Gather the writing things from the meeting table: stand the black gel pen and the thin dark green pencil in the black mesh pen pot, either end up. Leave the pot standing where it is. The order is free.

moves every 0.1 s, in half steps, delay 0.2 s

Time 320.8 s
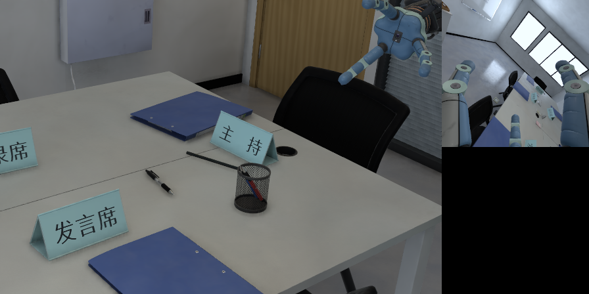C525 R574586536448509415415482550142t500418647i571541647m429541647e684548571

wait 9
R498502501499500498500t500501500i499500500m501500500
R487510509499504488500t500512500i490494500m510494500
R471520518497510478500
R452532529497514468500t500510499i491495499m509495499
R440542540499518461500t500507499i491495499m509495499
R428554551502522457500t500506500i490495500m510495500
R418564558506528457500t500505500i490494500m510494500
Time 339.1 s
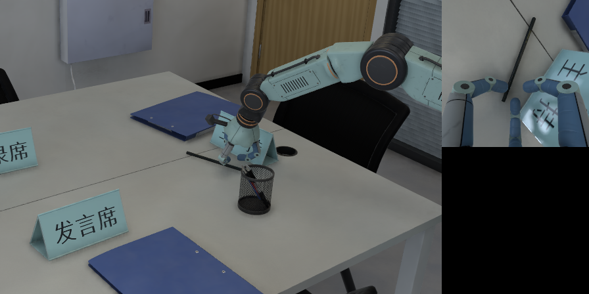C525 R523712690481590540559478578028t500478633i519511632m481511633e601618623

R501510502
R501510502
R502512499500498500500
R502512499
R500512500
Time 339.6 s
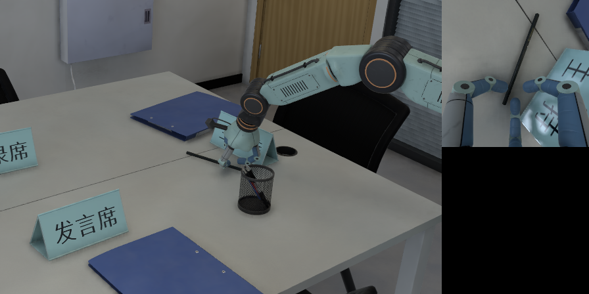C525 R524715690481590540558478578028t500478633i519511632m481511633e600620624

R500512500
R500510500
R500510500
R500510500
R500500500
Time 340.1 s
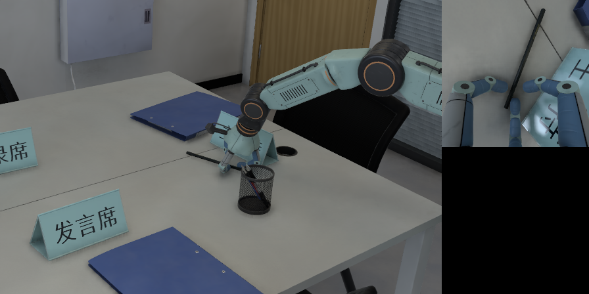C525 R524718690481590540558478578028t500478633i519511632m481511633e600622624

Rm499500500
hold
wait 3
R500502500t500504500i497498500m503499500
R500504500t500505500i496498500m504498500
Ri496498500m504498500
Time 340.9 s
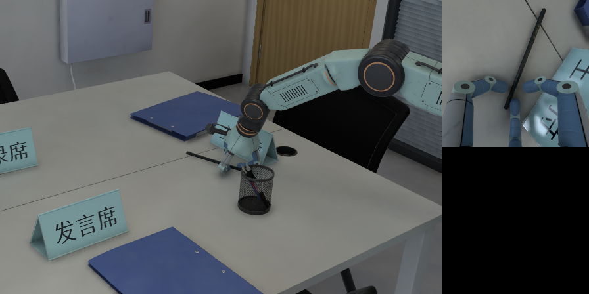C525 R524718690481590539558478579028t500478632i519511632m481511632e600622624

R500504500t500503500i496498500m504498500
Rt500503500i496498500m504498500
Ri496498500m504498500
Rt500503501i496498500m503497501
Rt500503501i496497500m503497501
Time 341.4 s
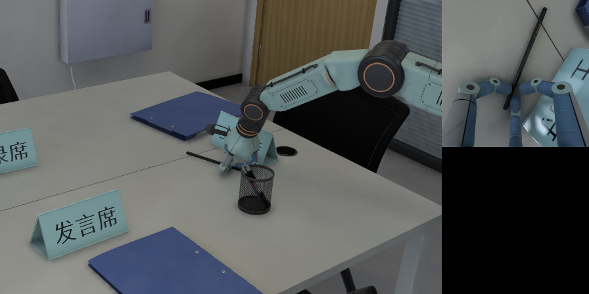C525 R524719690481590539558478579014t500485632i513508632m487508632e600622624

Rt500504501m503498500
Rt500501499i498499498m502498498
Rt500504497i494497496m506496495
Rt500506495i491495493m510494492
R500498500t500505497i495497497m507495495
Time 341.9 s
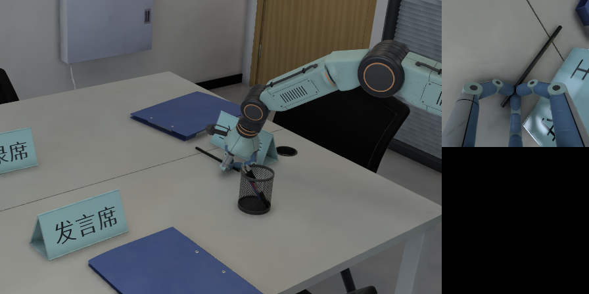C525 R524719690481590539558478579006t500488632i509505632m491506633e600622624

R500480500t500506496i498499500m507493494
R499456498501502502500t500506497i497498499
R501430494501502504500t500505497m507494495
R505414489499502506500i497499499m506494495
R506400481494510512500
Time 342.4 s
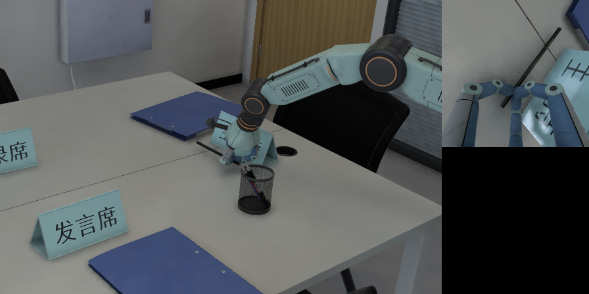C525 R524713690480589540559478578002t500489632i505503629m492506632e601619624

R509394474485522520500t500504497i499500499m505495496
R512400472471534528500i498499499
R513412474458544534500
R512426472453550538500m505494495
R512434472451552537500
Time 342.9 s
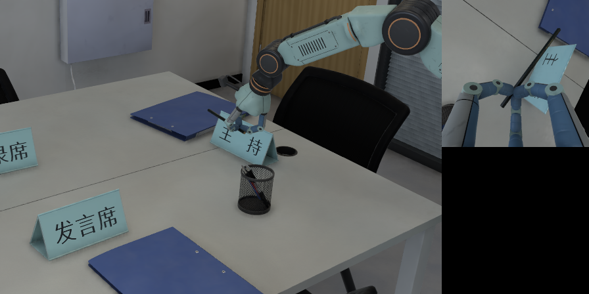C525 R526686683470590531575502566002t500489632i505502629m492506633e608596619

R512438472449552539500
R512444472448550537500
R512448472447552535500
R511450470447552535500
R511452467447550533500
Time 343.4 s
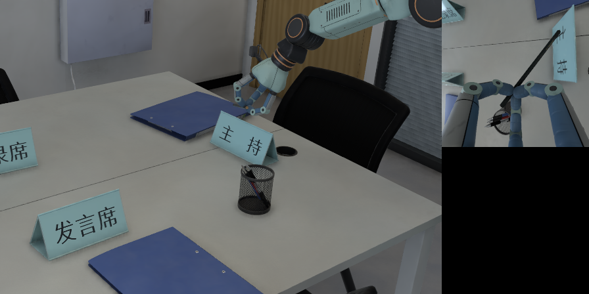C525 R529669674447584509585552512002t500488633i505502629m492506633e620580618

R513454466449548531500t500504498i499500500m504495497
R515456462449548531500t500503498i500501500m503495497
R515456460448546530500i500501501
R516454457449546529500
R515456452451544527500i501501501m502496498
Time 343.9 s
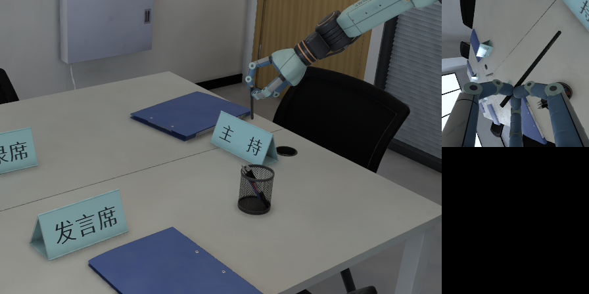C525 R532655664426567502556564447003t500488633i505503630m492506633e629569612

R517458444452542526500t500502499
R516464437456538524500
R517482434464528518500t500503498m502496497
R515502438471520511500i499500500m503495497
R507522458480512502500i499499499
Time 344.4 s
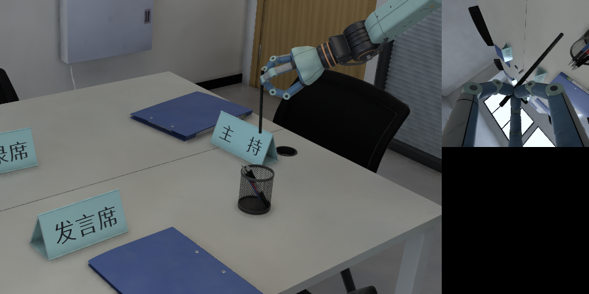C525 R537644649413549508513539409003t500488633i506503630m491506633e639560600

R501534480488504496500i499500500
R500528493
R499512498497498500500t500502498i501501501m502496498
hold
hold
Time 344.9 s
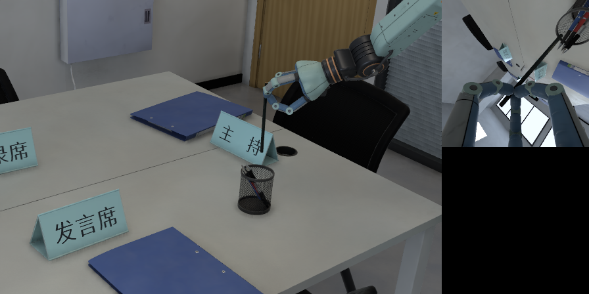C525 R538650641413549508506526404003t500488633i506503630m491506633e639559595

hold
R495504503501500502500
R489510505501500504500m502497498
R489522505500500507500i499500500
R495534503500500507500
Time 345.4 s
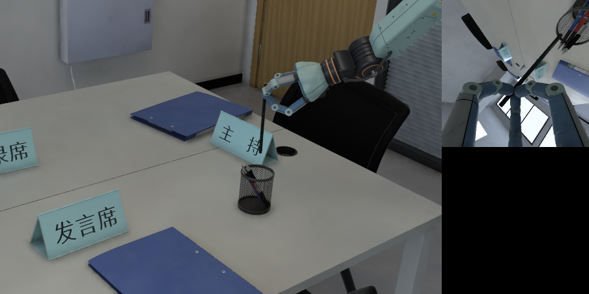C525 R537650642412548507506526404004t500488633i507503631m491505633e638560596

R498536501501500504500
R500534500t500503498i499499499m503496497
R500534500i498498498
R500536500t500504498
R499538498t500503498i499500500
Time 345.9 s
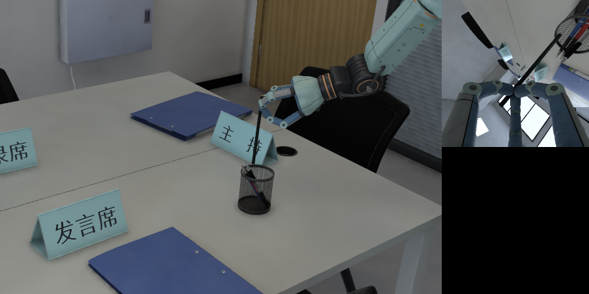C525 R536659642411544507505526404004t500488633i506503630m491505633e632564600

R499540498i501501501m502497498
R499544498
R500546500t500502499i501501501
R500546500
R500546500
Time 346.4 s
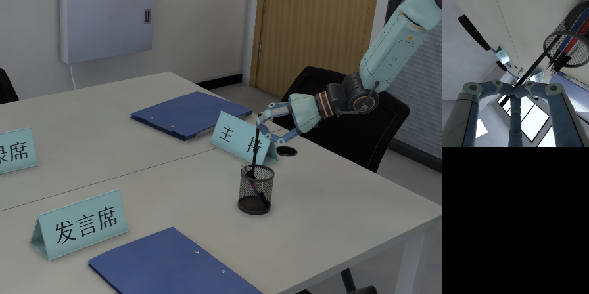C525 R536670642411544507505526404003t500488633i506503630m491505633e626570604

R500540500
R500534500
R499526498
R499520498
R500510500
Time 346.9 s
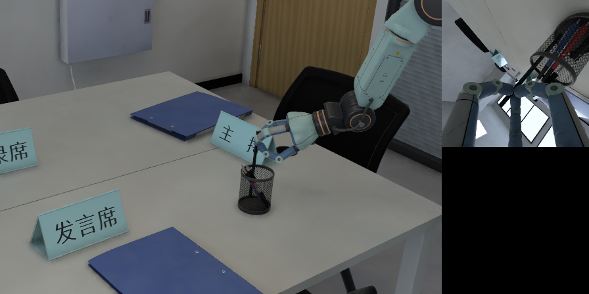C525 R535681642410544507505526404004t500488633i506503630m491505633e619577608

hold
hold
Rt500501499m501498499
Rt500501500m501500500
Rt500498500i502501500m498501500
Rt500495500i504502500m496502500
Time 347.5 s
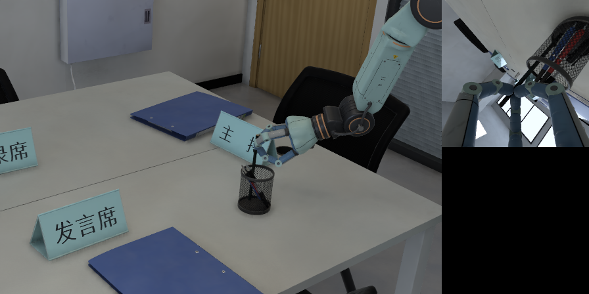C525 R535683642410544507505526404004t500488633i506503630m491505633e617579609

Rt500492500i508505501m492504500
Rt500495500m494503500
Rt500498500i505504502
Ri503502501
R502494499501502502500
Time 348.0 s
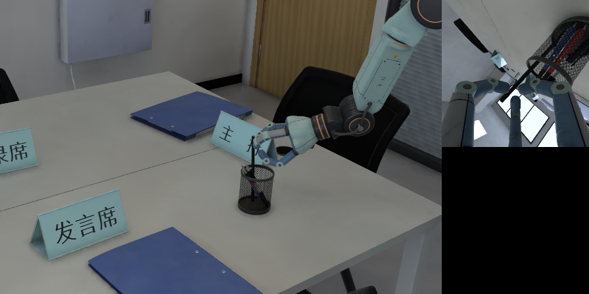C525 R535683642410544507505526404019t500481633i514507631m485509633e617579609

R507480500
R513462498502502503500
R519446499502502506500
R520432498503502508500t500489501i510506500m490506499
R525420497506502508500t500484505i521512512m480512511
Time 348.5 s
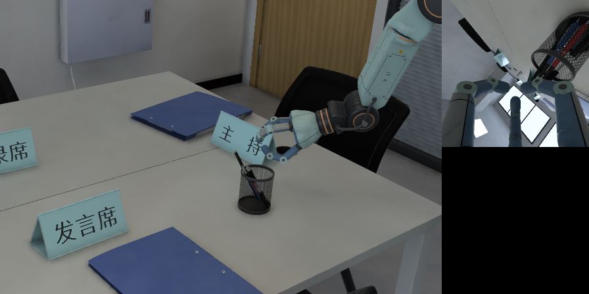C525 R537677642410542509503527404021t500481633i516509632m484509633e620575607

R525418497507502510500t500480511i517510511m483510511
R520426498506502508500t500485511i513507510m487507510
R516440498505502507500
R514454500505502507500
R510470500
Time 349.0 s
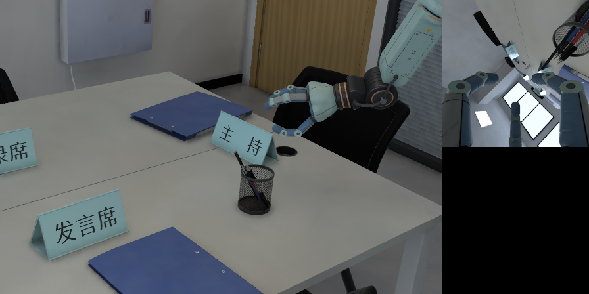C525 R544656641407534513499532405068t500458645i536521645m464521645e633563600

R503486500t500500499
R500496500
R500498500501500502500
hold
hold
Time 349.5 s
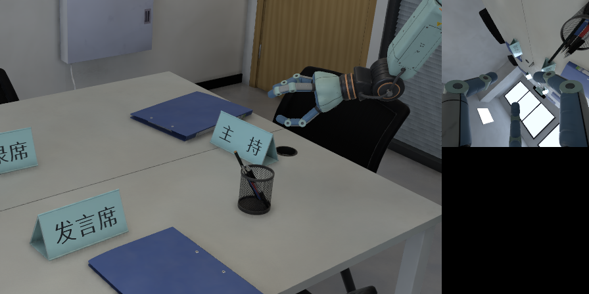C525 R545651641406532514497534406070t500457645i538521646m462522646e638560597

hold
hold
hold
hold
hold
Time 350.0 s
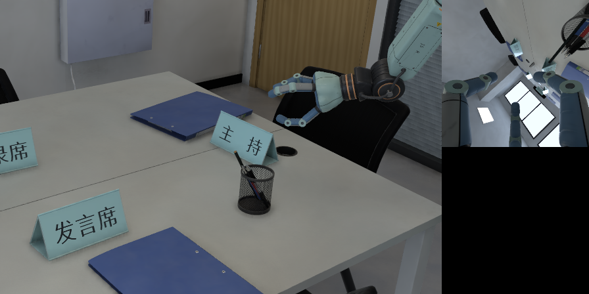C525 R546650641406531514497534406070t500457645i538521646m462522646e638560597

hold
hold
hold
hold
hold
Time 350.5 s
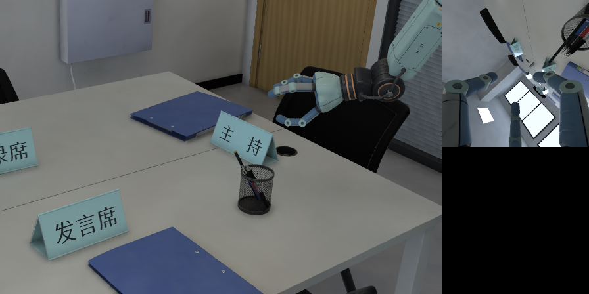C525 R546650641406531514497534406070t500457645i538521646m462522646e638560597

done
